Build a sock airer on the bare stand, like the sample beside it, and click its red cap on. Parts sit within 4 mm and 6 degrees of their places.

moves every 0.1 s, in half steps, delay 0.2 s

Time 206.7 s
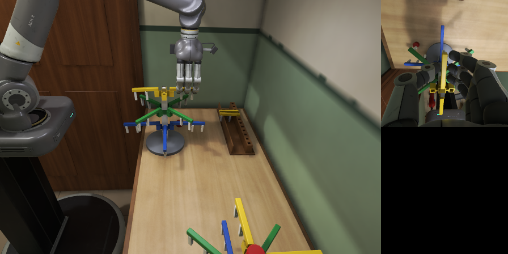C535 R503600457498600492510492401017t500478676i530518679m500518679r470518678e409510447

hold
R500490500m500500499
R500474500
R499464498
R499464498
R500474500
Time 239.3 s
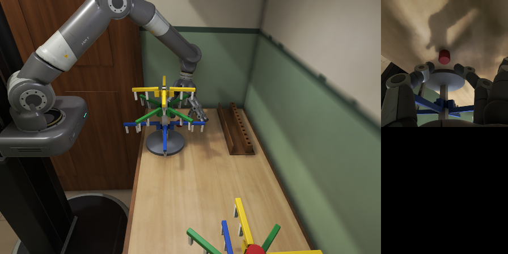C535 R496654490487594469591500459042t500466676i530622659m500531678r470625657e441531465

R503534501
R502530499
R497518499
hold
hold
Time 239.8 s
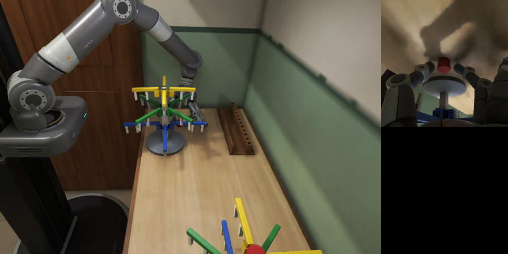C535 R496661491485594469591501458042t500466676i530622659m500531678r470625657e444535466

hold
Rt500508500i500503497m500491500
Rt500501500i500502498m500497500
Rt500505499i500501499m500492498r500497503
Rt500505500i500503497m500494500r500500501
Rt500505500m500495500
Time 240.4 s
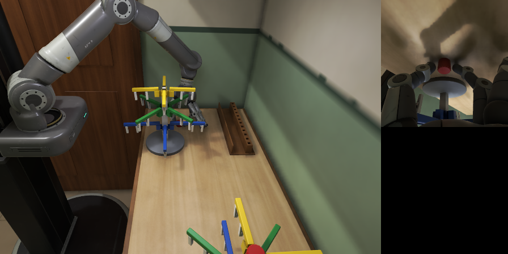C535 R496662491485594469591501458034t500469676i530622660m500527678r470625657e444535466

Rm500497501r500501499
Rt500501500m500499500
Rt500504499i500502498m500493498r500499500
Rt500507497i500498501m500487495r500496503
Rt500509497i500495504m500485494r500493506
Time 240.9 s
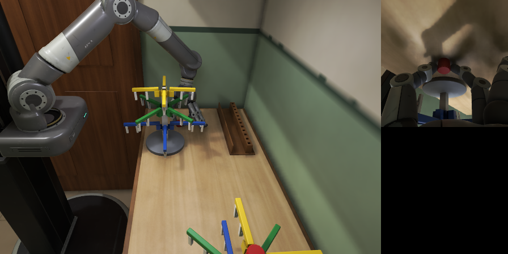C535 R496661491485594469591500458027t500473676i530621661m500523678r470623659e444535466

R500490500i500493505m500487495r500493505
R500470500t500509497i500495504m500486495r500495504
R500456500i500497502r500495503
R500454500r500494504
R500466500
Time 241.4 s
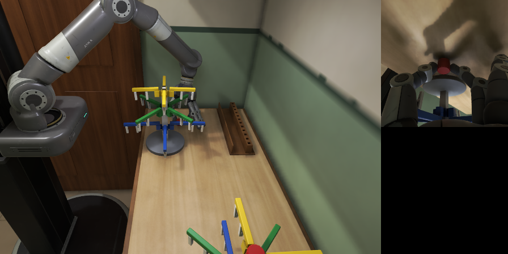C535 R496659491485594469591500458024t500473675i530609670m500521677r470612667e443533466

R500484500498500501500i500501499r500494503
hold
Rr500496502
Rr500494503
R509496503t500515495i500506496m500478491r500496502
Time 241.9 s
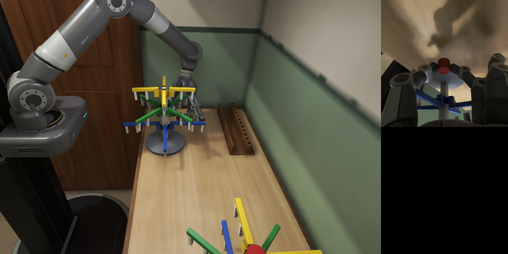C535 R496651491486594469591500458024t500474675i530604673m500521677r470603672e440530464

R526486510t500522492m500468485
R542476520i500505496r500497501
R552468525m500467485r500497501
R551450521i500503498r500497501
R541424510r500498501
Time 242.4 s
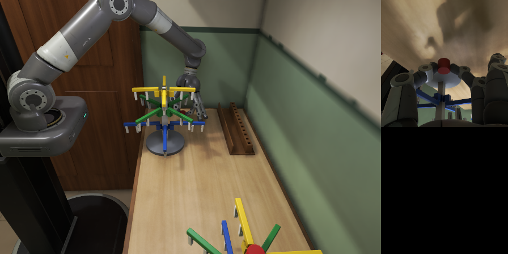C535 R501648493485594469591500458022t500475675i530605672m500520677r470598675e442533466

R526398496
R508386480
R493384471500504500500
R482386464500508500500m500468485
R476390457500510500500
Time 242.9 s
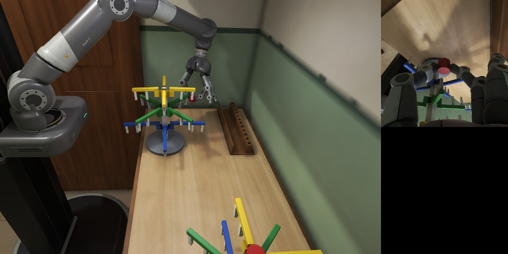C535 R510626494486594469591500458022t500475675i530604673m500520677r470595676e441531464

R469396449498510501500
R460402441499512503500
R454410435499512503500
R447424427499512503500
R437444417498514501500
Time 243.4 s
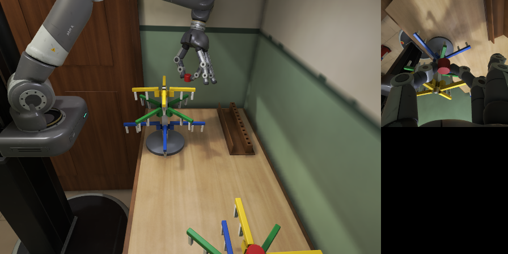C535 R503596482484594471587500450022t500475675i530604673m500520677r470595676e429516454

R432476415498514501500
R433512417499514503500
R449536434499512503500
R471542463499508503500
R487530485
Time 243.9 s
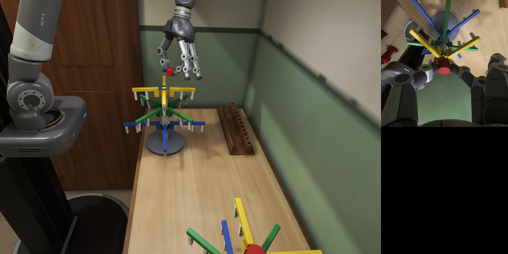C535 R486585461480594474580500440022t500475675i530604673m500520677r470595676e411503440

R494514496
R497504499
hold
hold
R500502500
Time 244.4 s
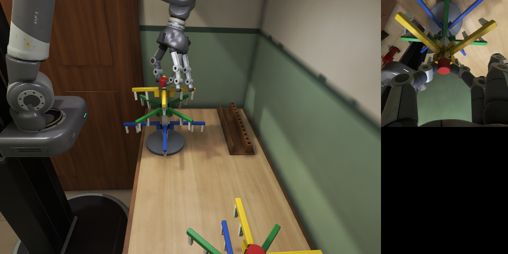C535 R482592455478594474578500437022t500475675i530604673m500520677r470595676e408502437

R501506502499500498500
R501510502
R501512502
R500512500
R499510498
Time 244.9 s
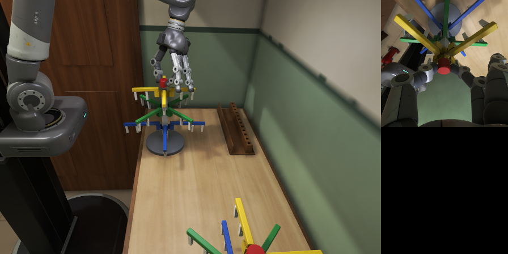C535 R482593456479594473578500437022t500475675i530605673m500520677r470595676e408502438

R500510500
R500510500
R500512500
R500510500
hold
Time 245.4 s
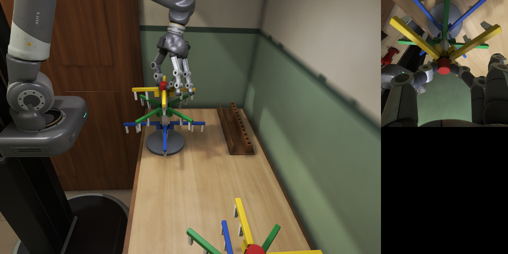C535 R482596456479594473578500437022t500475675i530605672m500520677r470595676e409502438

hold
R500508500
R499512498
R499516498
R501520497
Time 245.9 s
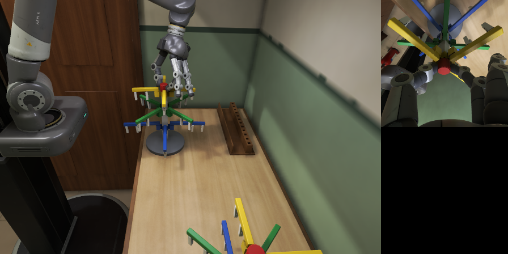C535 R482598456479594474578500437022t500475675i530605672m500520677r470595676e409502438

R501522497498500501500
R499524498
hold
hold
hold
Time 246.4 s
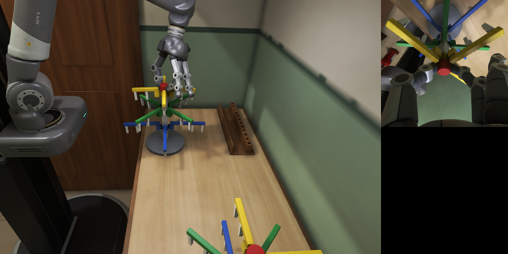C535 R482599456480594473578499437021t500475675i530605672m500520677r470595676e410503439

R499504498
R499494498
hold
R500496500
hold
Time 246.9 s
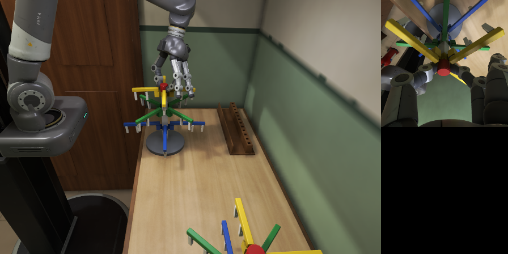C535 R482599456479594473578499437022t500474675i530605672m500520677r470595676e410503439

hold
R500500500
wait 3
Rt500514495i500502499m500480492
R500498500t500502499i500501500m500496499
R499496498t500499500m500501500
Rt500498500m500502500
Rt500497500m500503500
Rt500494500i500504498m500507500r500505497
Rt500485500i500512492m500516500r500516491
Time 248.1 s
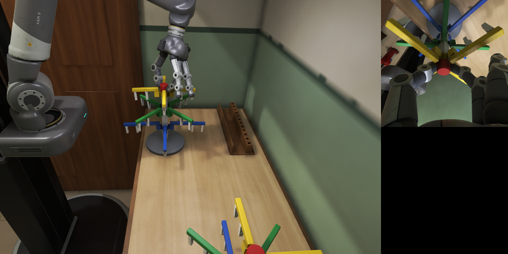C535 R482598456479594473578499437027t500472676i530605672m500522677r470595676e410503439

Rt500489500i500510493m500514500r500517491
Rt500493500i500510492r500516490
Ri500509493m500504500r500514490
Ri500509492r500512491
Ri500507494r500509493
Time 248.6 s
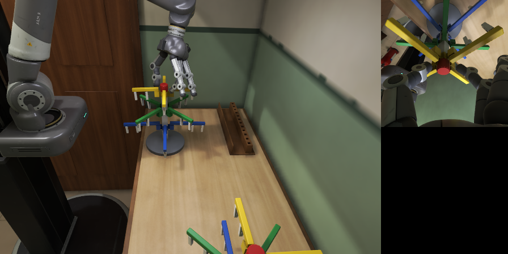C535 R482598456479594473578499437054t500460676i530615665m500537678r470613666e410503438

R500492500i500503497
R500474500i500505496r500501499
R500456500r500502498
R500442500
R500438500i500501499
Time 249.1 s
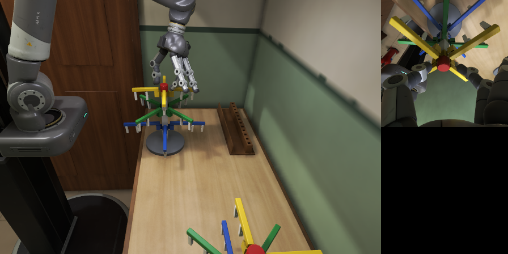C535 R482594456479594473578499437055t500460676i530623659m500538678r470622659e409502438

R500442500498500501500r500503497
R500458500
R500480500
hold
hold
